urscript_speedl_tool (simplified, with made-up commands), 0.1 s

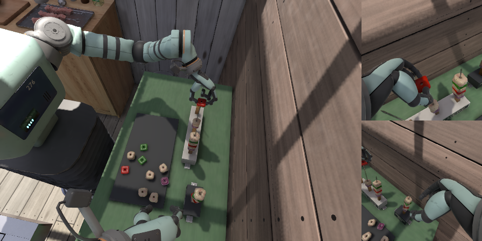R -17 377 22, -1 91 42, 100 0 1, 19, tips 13 17 104, 13 62 105, 5 36 62. L 98 485 351, -8 89 -45, -98 0 18, 15, tips 14 -20 91, 14 -57 92, 6 -38 53. Base. Camera 751, 5 86 51, 100 -6 0

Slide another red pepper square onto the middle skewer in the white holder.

right: speedl(in_tool([0.000, 0.000, 0.000, 0.00, 0.00, 0.00]), a=5)
right: rq_move(193)
right: set_thumb([0.000, 0.000, 0.000])
right: set_index([0.000, 0.000, 0.000])
right: set_middle([0.000, 0.000, 0.000])
left: speedl(in_tool([-0.003, -0.001, 0.018, 0.00, 0.00, 0.00]), a=5)
left: rq_move(253)
left: set_thumb([0.000, -0.010, 0.000])
left: set_index([0.000, 0.000, 0.000])
left: set_middle([0.000, 0.000, 0.000])
set_base([0.000, 0.000, 0.00])
